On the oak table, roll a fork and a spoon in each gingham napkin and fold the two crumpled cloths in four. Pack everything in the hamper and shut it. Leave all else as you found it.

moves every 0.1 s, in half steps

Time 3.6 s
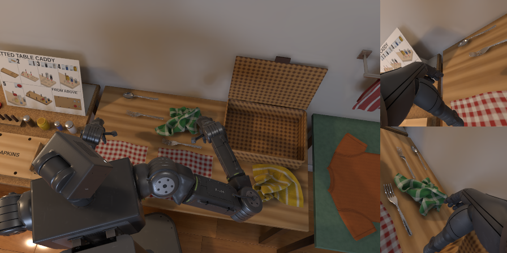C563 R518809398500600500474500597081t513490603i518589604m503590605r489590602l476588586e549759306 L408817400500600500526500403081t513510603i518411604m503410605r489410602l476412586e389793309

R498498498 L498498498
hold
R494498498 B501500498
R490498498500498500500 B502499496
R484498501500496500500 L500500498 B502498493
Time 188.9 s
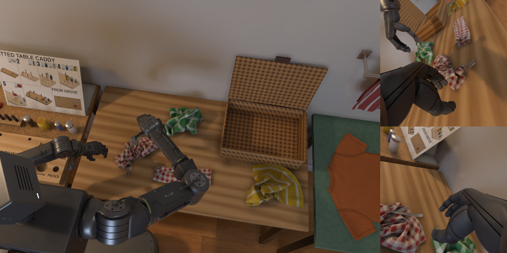C563 R455813402499600499455500589036t511514604i518564606m500563606r489563602l477565591e507760320 L405825374500600500406500465035t513484604i518437605m503436605r490436602l477434592e315779334

R546542492 L562506553500536498500
R546542490 L563504555500536498500
R544540490 L560504551500534498500
R542538492 L558504549502532500500
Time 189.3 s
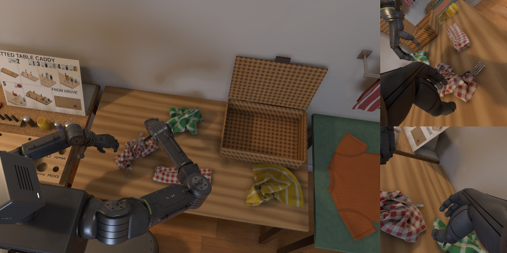C563 R462820401499600499455500589036t512515604i518564606m500563606r489563602l477565591e509761317 L415827383500600499401500484035t513484604i518437605m503436605r490436602l477434592e326777345

R538534492t501500501i499499500 L550504542502528500500
R530528493 L542502534502522500500
R522518495 L527500525500516500500
R510510496t500501500 L515500513
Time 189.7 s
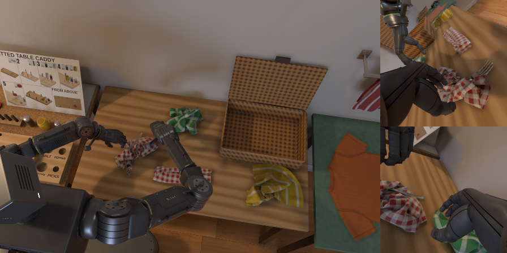C563 R467825400499600500455500589036t512515605i518563606m500563606r489563602l477565591e510761315 L422827389500600500400500496035t513484604i518437605m503436605r490436602l477434592e335775351

hold
hold
R498498498
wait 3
L498498498
R496498498
hold
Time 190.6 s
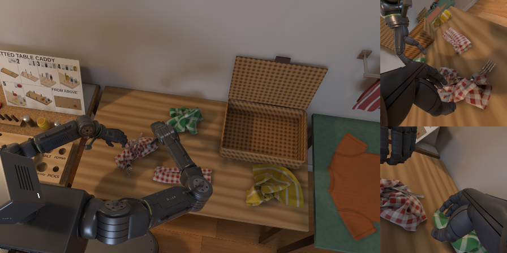C563 R467825400499600499455500589035t512515605i517563606m500563606r489563602l477565591e510761315 L423827389500600500400500497035t513484604i518437605m503436605r490436602l477434592e337775352

hold
L498498498
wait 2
L502502494
L506508492
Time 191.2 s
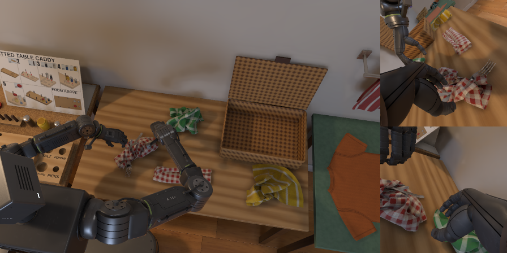C563 R467825400499600499455500589035t512515605i517563606m500563606r489563602l477565591e510761315 L423827389500600500400500497035t513484604i518437605m503436605r490436602l477434592e337775352

L511516487
L515520485
L517522483
L517524481
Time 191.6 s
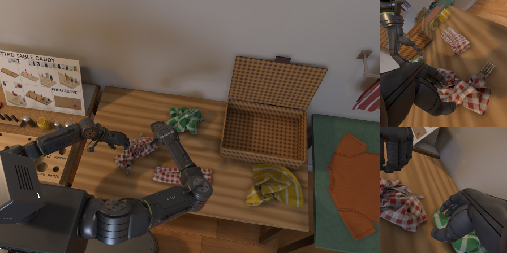C563 R467825400499600499455500589035t512515605i517563606m500563606r489563602l477565591e510761315 L425831387500600500400500497035t513484604i518437605m503436605r490436602l477434592e339776351

L517524481
L517524481
L517524481
L519524481
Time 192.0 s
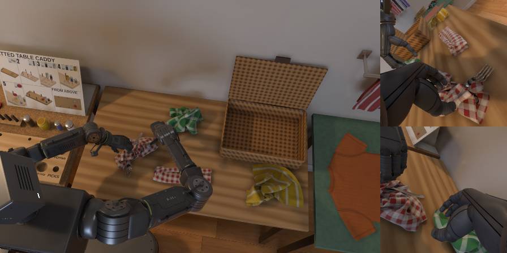C563 R467825400499600499455500589035t512515605i517563606m500563606r489563602l477565591e510761315 L428835384500600500400500497035t513484604i518437605m503436605r490436602l477434592e341778350

L517526481
L515528483
L511530487
L508532492
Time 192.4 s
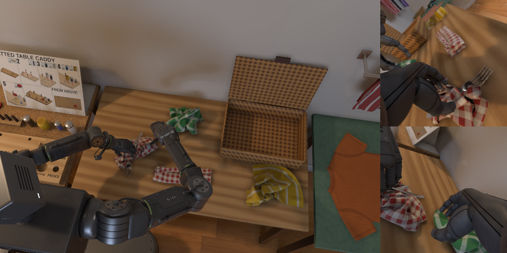C563 R467825400499600499455500589035t512515605i517563606m500563606r489563602l477565591e509761315 L431840382500600500400500497035t513484604i518437605m503436605r490436602l477434592e344779348

L502532496
L500530498
L500524498
L498518498
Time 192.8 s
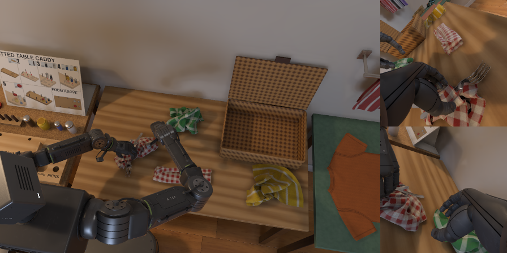C563 R467825400499600499455500589035t512515605i517563606m500563606r489563602l477565591e509761315 L432844382500600500400500497035t513484604i518437605m503436605r490436602l477434592e347780347

L498512498
hold
hold
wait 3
Lt500496500i500504500m500504500r500505500l500506500
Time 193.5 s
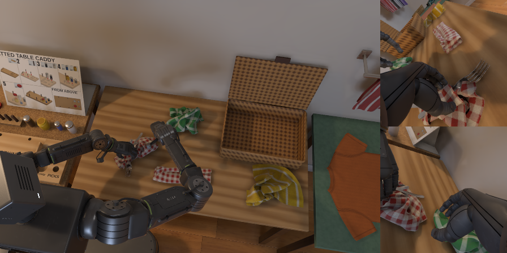C563 R467825400499600499455500589035t512515605i517563606m500563606r489563602l477565591e509761315 L432846382500600500400500497035t513484604i518437605m503436605r490436602l477434592e347781346

hold
Lt500496500i500504500m500504500r500505500
Lt500496500i500504500m500504500r500505500l500505500
Li500504500m500504500r500505500l500505500
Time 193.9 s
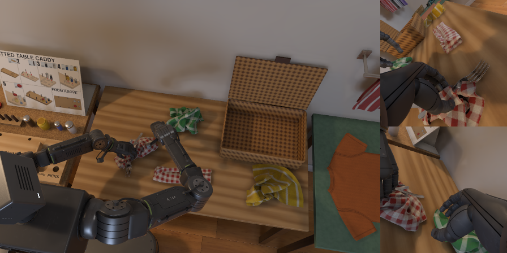C563 R467825400499600499455500589035t512515605i517563606m500563606r489563602l477565591e509761315 L432846382500600500400500497027t513480604i518441605m503441605r490442602l477440592e347781346

Lt500496500i500504500m500504500r500505500l500505500
Lt500496500i500504500m500504500r500505500l500505500
Lt500496500i500504500m500504500r500505500l500505500
Lt500496500i500504500m500504500r500505500l500505500
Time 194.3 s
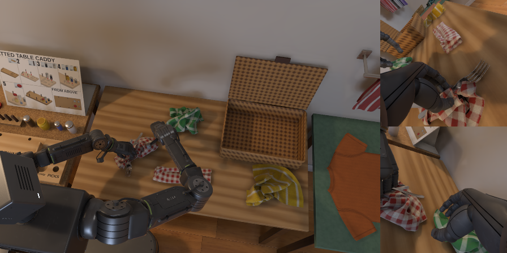C563 R467825400499600499455500589035t512515605i517563606m500563606r489563602l477565591e509761315 L432846382500600500400500497017t513476604i518446605m503446605r490448602l477447592e347781346

Lt500496500i500504500m500504500r500505500l500505500
Lt500496500i500504500m500504500r500505500l500505500
Lt500496500i500505500m500504500r500505500l500505500
Lt500496500i500505500m500504500r500505500l500505500
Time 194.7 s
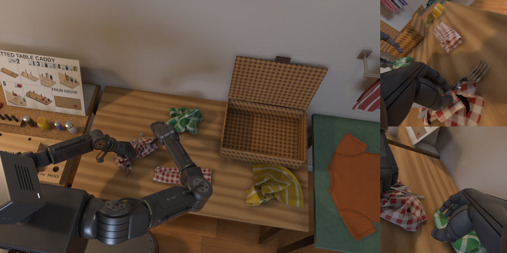C563 R467825400499600499455500589035t512515605i517563606m500563606r489563602l477565591e509761315 L432846382500600500400500497008t513472604i518451605m503450605r490454602l476453592e347781346

Lt500496500i500505500m500504500r500505500l500505500
Lt500495500i500505500m500505500r500505500l500505500
Lt500495500i500505500m500505500r500505500l501504500
Lt499495500i500505499m500505500
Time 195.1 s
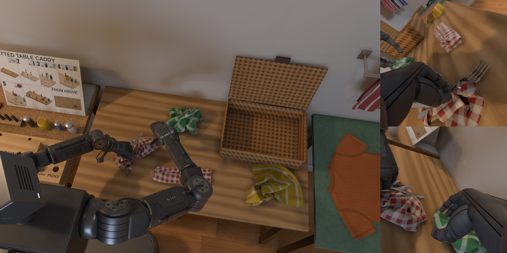C563 R467825400499600499455500589035t512515605i517563606m500563606r489563602l477565591e509761315 L432846382500600500400500497000t513468605i518456606m503455605r490460603l476459592e347781346

Lt500494500i500506498m500505500
Lt500492499m500506500
Lt501489496i499506498m500503498
Lt502475489i498513495m501507496
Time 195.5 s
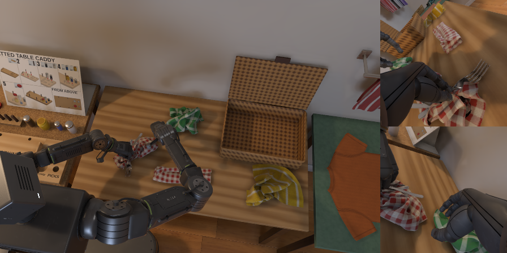C563 R467825400499600499455500589035t512515605i517563606m500563606r489563602l477565591e509761315 L432846382500600500400500497000t513467606i518456606m503458607r490462602l477460592e347781346

Lt505464480i497520490m501510493
Lt505462478i497522489m501511494
hold
hold
